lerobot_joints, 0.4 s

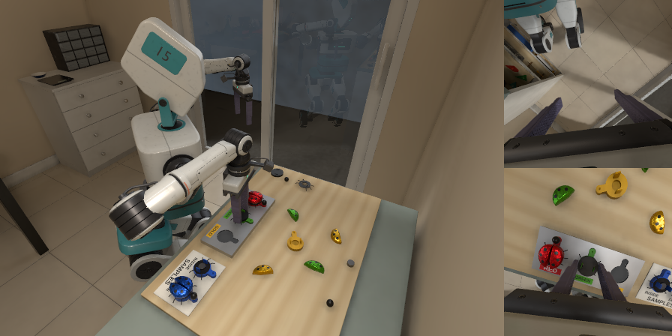R joints 52 130 -20 138 -45 96 70, 182 -369 48, 0 0 -100, -71 -70 0, 48. L joints 126 40 -99 93 -62 103 -126, 440 201 89, 0 0 -100, 0 100 0, 128. Torso joints 103. Base. Camera -49 -956 672, 34 74 -58, 91 -42 -1
{"right_j1.pos": 52.4, "right_j2.pos": 130.3, "right_j3.pos": -19.6, "right_j4.pos": 137.9, "right_j5.pos": -45.0, "right_j6.pos": 95.8, "right_j7.pos": 70.5, "right_grip.pos": 37, "left_j1.pos": 126.2, "left_j2.pos": 39.9, "left_j3.pos": -99.4, "left_j4.pos": 92.9, "left_j5.pos": -61.6, "left_j6.pos": 102.6, "left_j7.pos": -126.2, "left_grip.pos": 100, "t1.pos": 103.2, "forward.pos": 0.0, "left.pos": 0.0, "turn_left.pos": 0.0}

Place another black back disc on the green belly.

{"right_j1.pos": 51.8, "right_j2.pos": 130.4, "right_j3.pos": -18.2, "right_j4.pos": 137.0, "right_j5.pos": -44.2, "right_j6.pos": 96.6, "right_j7.pos": 70.4, "right_grip.pos": 46, "left_j1.pos": 126.2, "left_j2.pos": 39.9, "left_j3.pos": -99.4, "left_j4.pos": 92.9, "left_j5.pos": -61.6, "left_j6.pos": 102.6, "left_j7.pos": -126.2, "left_grip.pos": 100, "t1.pos": 103.2, "forward.pos": 0.0, "left.pos": 0.1, "turn_left.pos": 0.0}
